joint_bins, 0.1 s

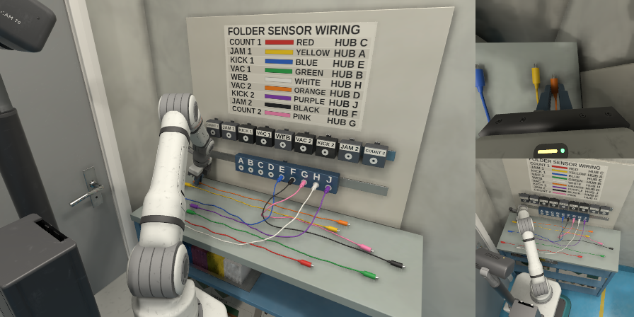R joints -32 44 88 26 31 -86, 607 401 19, 15 36 -92, 98 9 19, 14. Torso joints 464. Base. Camera -228 -434 671, 73 53 -43, 58 -82 -3

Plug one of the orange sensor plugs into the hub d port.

128 128 128 128 128 128 0 128 128 128 128
